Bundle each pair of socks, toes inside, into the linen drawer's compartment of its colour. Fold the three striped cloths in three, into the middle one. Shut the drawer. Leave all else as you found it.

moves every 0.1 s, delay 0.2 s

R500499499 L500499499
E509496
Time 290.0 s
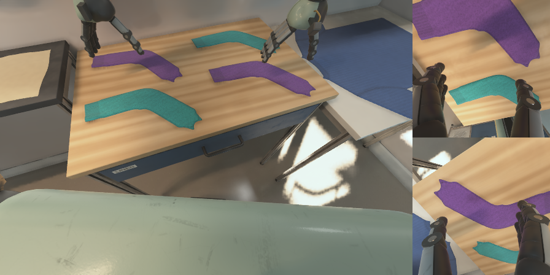C561 R565577372499600500400499506126t500425645i523574647m500574647r477574647e587497300 L428573374501600500600499494126t500576645i523426647m500426647r477426647e405495301 E503560

E532488
E565475
E598462
E624451
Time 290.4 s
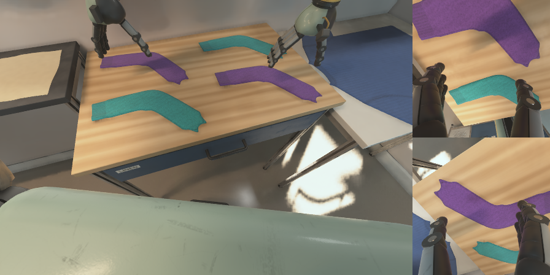C558 R579578364499600500401500517126t500425645i523574647m500574647r477574647e593498289 L443573380501600500599499483126t500576645i523426647m500426647r477426647e413496311 E510558

E638446
E640446
E627451
E600461
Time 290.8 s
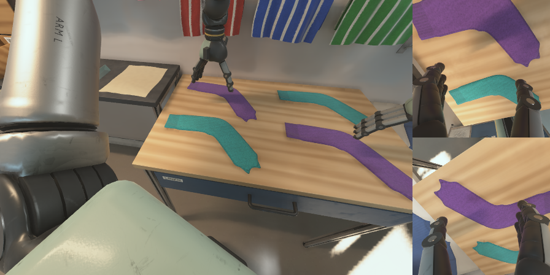C546 R636581298500600500426500567126t500425645i523574647m500574647r477574647e608501227 L530577384501600500574499433126t500576645i523426647m500426647r477426647e467500342 E542545

E564475
hold
hold
hold
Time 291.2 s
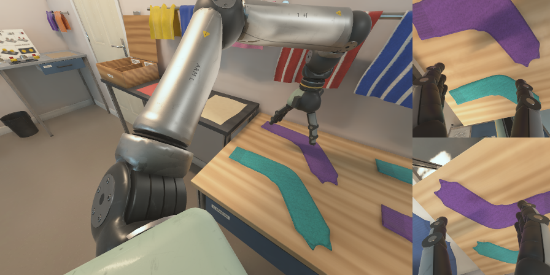C538 R650584245500600500454500589126t500425645i523574647m500574647r477574647e600504188 L580580363501600499547499411126t500576645i523426647m500426647r477426647e507502345 E562538

hold
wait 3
E489496
E464488
E431478
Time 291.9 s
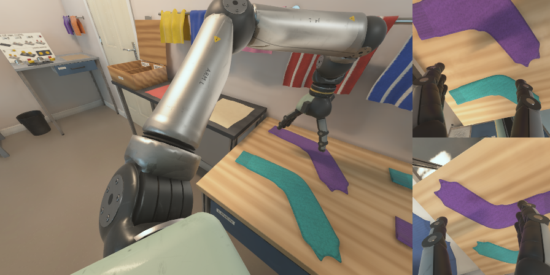C537 R651584243500600500455500589126t500425645i523574647m500574647r477574647e599504187 L582580362501600499545499411126t500576645i523426647m500426647r477426647e509502344 E563537

E398468
E375461
E365458
E371459
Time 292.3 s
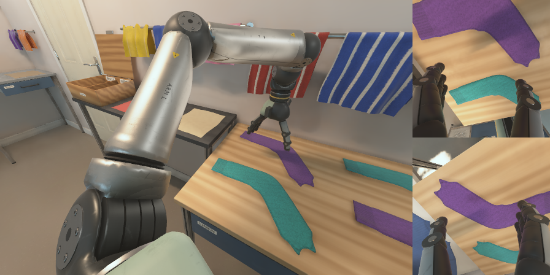C532 R640586287500600500430500571126t500425645i523574647m500574647r477574647e608506218 L539582380501600500570499429126t500576645i523426647m500426647r477426647e474504341 E545532

E390465
E423476
hold
hold
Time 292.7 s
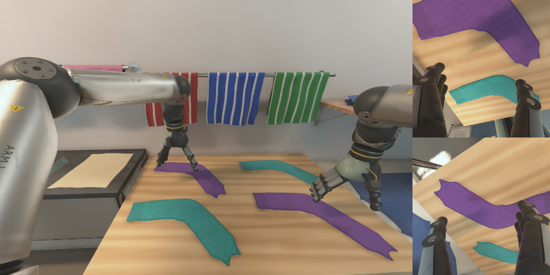C522 R590590350499600500403500526126t500425645i523574647m500574647r477574647e598510275 L456585378501600500597499475126t500576645i523426647m500426647r477426647e420508312 E514522

hold
hold
hold
hold
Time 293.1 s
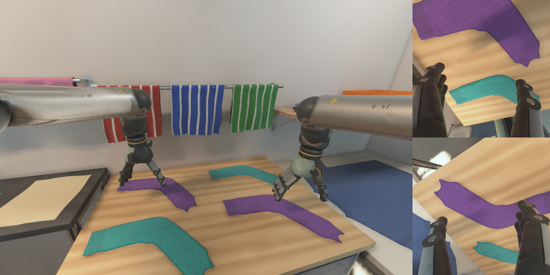C520 R577590359499600500401500516126t500425645i523574647m500574647r477574647e593510284 L441586373501600500599499485126t500576645i523426647m500426647r477426647e412509303 E509520

hold
B500498503
B502489514
B504477530
B506465545
B508457556
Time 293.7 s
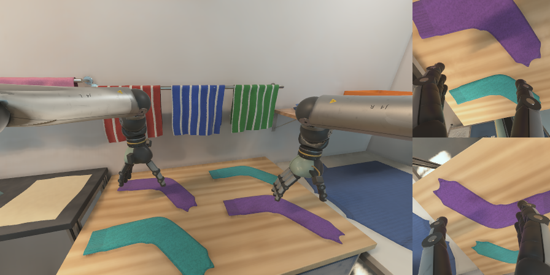C520 R578590359500600500401500516126t500425645i523574647m500574647r477574647e594510286 L441586373501600500599499485126t500576645i523426647m500426647r477426647e414509302 E509520

B510450565
B511448569
B510449568
B509455560
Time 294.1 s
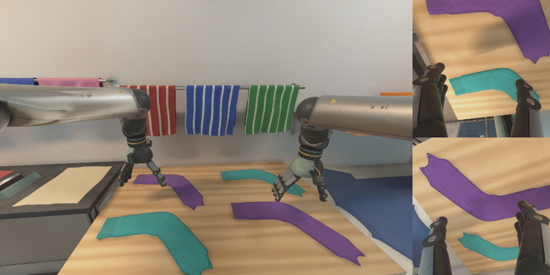C520 R578590359499600500401500516126t500425645i523574647m500574647r477574647e594510287 L441586373501600500599499484126t500576645i523426647m500426647r477426647e413509301 E509520

B507462551
B505472537
B503484521
hold
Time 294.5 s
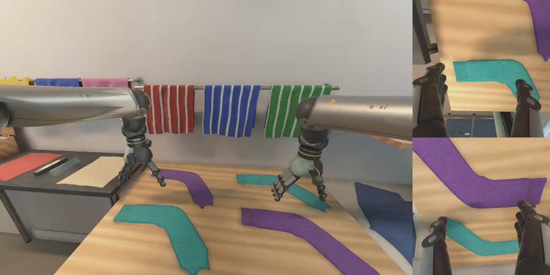C520 R577591359499600500401499516126t500425645i523574647m500574647r477574647e592510285 L441586373501600500599499485126t500576645i523426647m500426647r477426647e412509302 E509520

hold
hold
hold
hold
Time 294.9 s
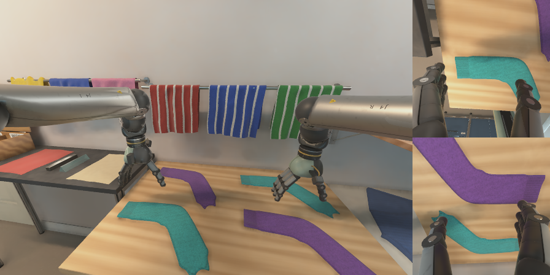C520 R577590359500600500401500516126t500425645i523574647m500574647r477574647e593510284 L441586373501600500599499485126t500576645i523426647m500426647r477426647e412509303 E509520

hold
hold
hold
E499501
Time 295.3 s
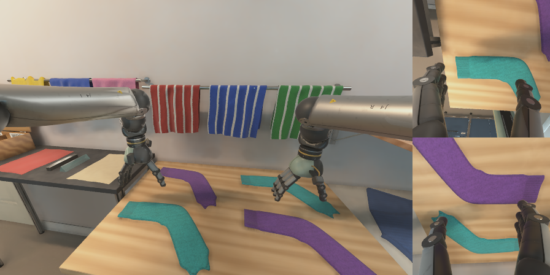C520 R577590359499600500401500516126t500425645i523574647m500574647r477574647e593510284 L441586373501600500599499485126t500576645i523426647m500426647r477426647e412509303 E509520

E495516
E486545
E477576
E471595
E472593
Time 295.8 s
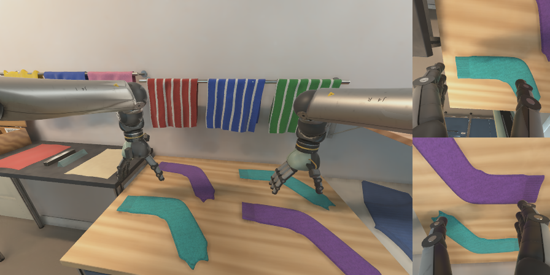C526 R573588361499600500401500513126t500425645i523574647m500574647r477574647e591508288 L436584371501600500599499488126t500576645i523426647m500426647r477426647e410506301 E507526

E480568
hold
hold
hold
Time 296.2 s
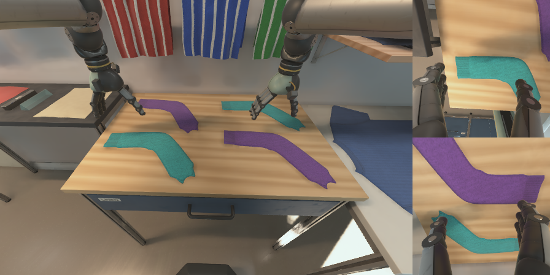C547 R558581372500600500400500501126t500425645i523574647m500574647r477574647e584501301 L421577367501600500600499499126t500576645i523426647m500426647r477426647e402499294 E501547

hold
hold
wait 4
R500500499e500499503 Le500498504
Re501497504 L500500499e498496504
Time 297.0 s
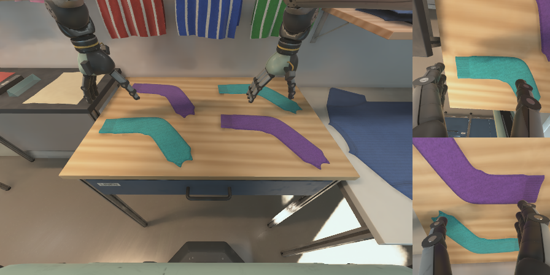C549 R557580373500600500400500501126t500425645i523574647m500574647r477574647e583500302 L420576366501600500600499500126t500576645i523426647m500426647r477426647e402499293 E500549

Re502496505 Le498495504
Re502496505 Le498495504
R501500499e502494505 Le497494505
Re503493505 Le496493505
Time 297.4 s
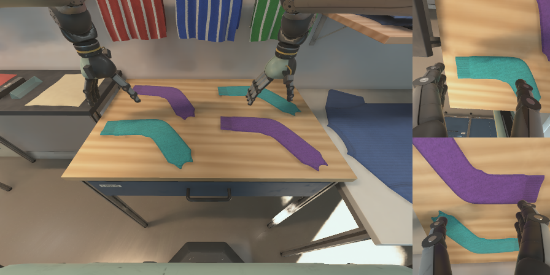C549 R557584373500600500400500501126t500425645i523574647m500574647r477574647e585502303 L420580366501600500600499500126t500576645i523426647m500426647r477426647e400500294 E500549

Re503492506 L501500498e496492505
Re503491506 Le496491505
Re503491506 Le497490506
Re503491506 Le497490506
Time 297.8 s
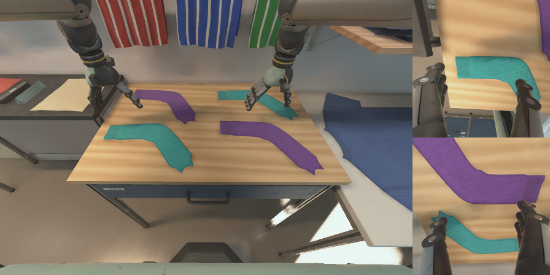C549 R557592373500600500400500501126t500425645i523574647m500574647r477574647e587505304 L420587366501600500600499500126t500576645i523426647m500426647r477426647e398503295 E500549

Re502491506 Le497490506
Re502491506 Le497491506
Re501491506 Le498490506
Re501492506 Le499490506
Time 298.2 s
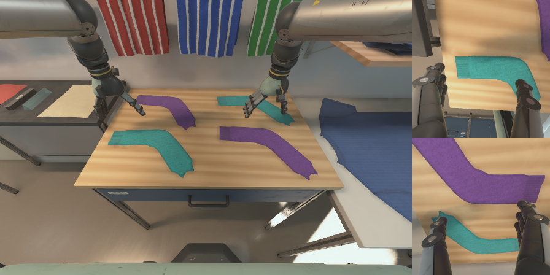C549 R557601373500600500400500501126t500425645i523574647m500574647r477574647e588509306 L420596366501600500600499500126t500576645i523426647m500426647r477426647e396507297 E500549

Re501492506 Le499491506
Re500492506 Le499491506
R500499498e500491506 Le499491506
Re500492506 L500499498e499491506
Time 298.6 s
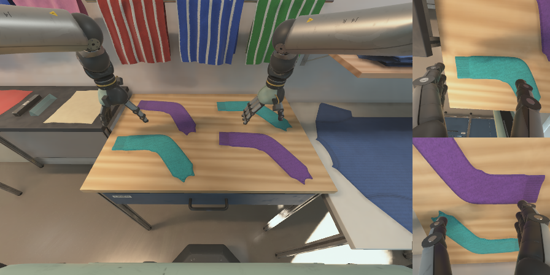C549 R557609373500600500400500501126t500425645i523574647m500574647r477574647e589513308 L420605366501600500600499500126t500576645i523426647m500426647r477426647e394511298 E500549

Re499492506 Le500491506
R500499499e498493506 Le501492506
Re498495505 Le501494506
R500498499e498496504 L501498499e501495505
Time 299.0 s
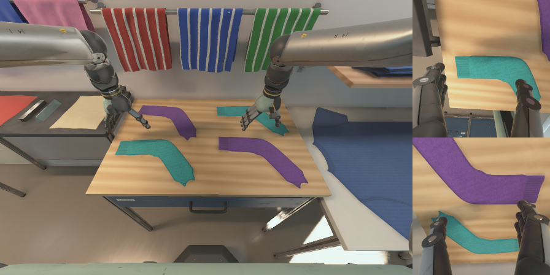C549 R557618373500600500400500501126t500425645i523574647m500574647r477574647e590518310 L420614366501600500600499500126t500576645i523426647m500426647r477426647e393515300 E500549

Re498498503 Le502497504
L500498499
Re498500502 Le502499503
hold
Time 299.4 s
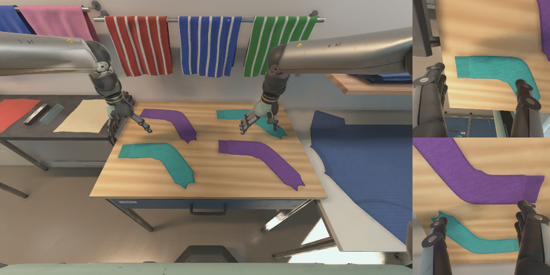C549 R557622373500600500400500501126t500425645i523574647m500574647r477574647e590521311 L420618366501600500600499500126t500576645i523426647m500426647r477426647e393518301 E500549

hold
hold
hold
hold
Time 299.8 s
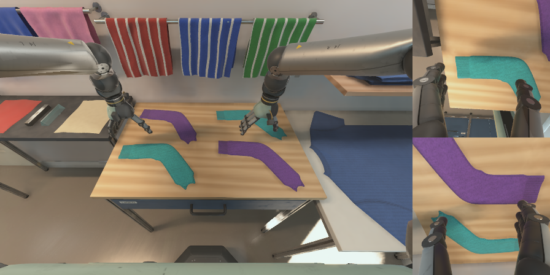C549 R557623373499600500400499501126t500425645i523574647m500574647r477574647e590521311 L420619366501600500600499500126t500576645i523426647m500426647r477426647e393518301 E500549

R501499498 L500499498
R501499497 L500499496 B502500500
R500499495 L501498494 B504500500
R500499494 L501499493 B506500500
R500499492 L500499492 B507501499
R500499491 L500499490 B509501499
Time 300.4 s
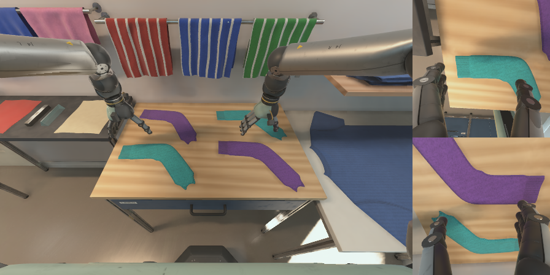C549 R557623372500600500400500501126t500425645i523574647m500574647r477574647e591521311 L420619365501600501600499500126t500576645i523426647m500426647r477426647e392518301 E500549

R500499489 L500499489 B510501499
R500499488 L500499487 B511500500
R501499486 L500499486 B513501499
R501499485 L500499485 B514501499
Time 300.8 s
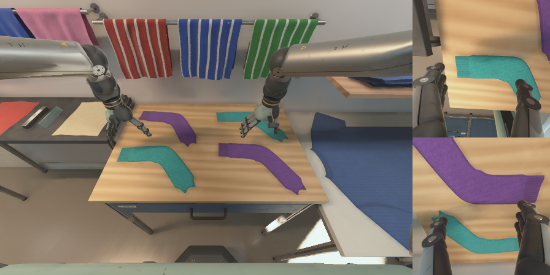C549 R557623368500600500400500501126t500425645i523574647m500574647r477574647e595520309 L420619361501600501600499500126t500576645i523426647m500426647r477426647e389518298 E500549

R500500485500499500500 L500499485 B514501499
R499499485 L500499483 B515500499
R500499484 L501498482 B516501499
R501499484 L501499483500499500500 B516501499
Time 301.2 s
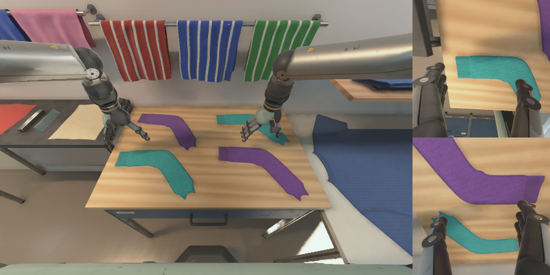C549 R557623362500600500400500500126t500425645i523574647m500574647r477574647e599520307 L420619354501600501600499500126t500576645i523426647m500426647r477426647e385518294 E500549

R500499484 L500499483 B516501499
R500499483e505497495 L500499482 B517501499
R501500483e505497495 L500499483 B516501499
R500499484 L500499483 B515501499
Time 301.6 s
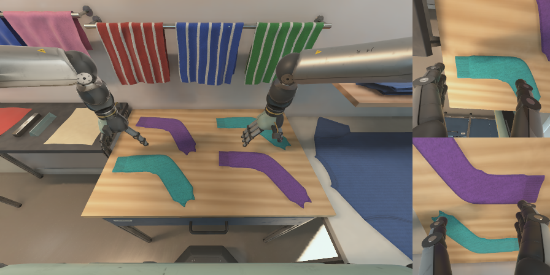C549 R557623355500600500400500500126t500425645i523574647m500574647r477574647e602519304 L420619347501600501600499501126t500576645i523426647m500426647r477426647e380518290 E500549

R500499484 L500499483 B515501499
R500499485 L501499484 B515501499
R500499486 L500499486 B514500500
R501500488 L500499487 B512500500
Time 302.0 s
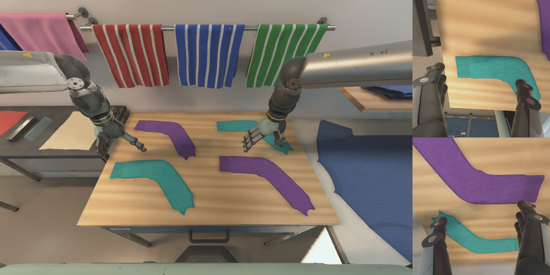C549 R557623349500600500400500500126t500425645i523574647m500574647r477574647e605518302 L420619340501600501600499501126t500576645i523426647m500426647r477426647e377518286 E500549

R501499488500499500500 L501499487e498498496 B511501499
R501499489 L501499488 B510501499
R500499491 L500499490 B509500499
R500500492 L500499493 B507500500
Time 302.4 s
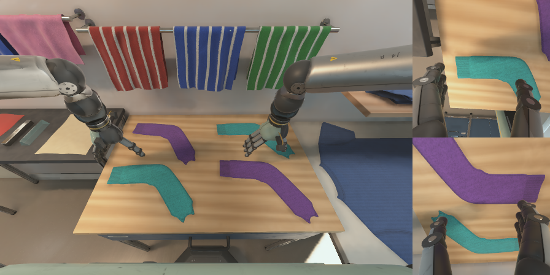C549 R557623344500600500400500499126t500425645i523574647m500574647r477574647e608518300 L420619335501600501600499501126t500576645i523426647m500426647r477426647e375518283 E500549

R501499494 L501499494 B505500500
R501499495 L500499495 B503500500
B502500500
hold
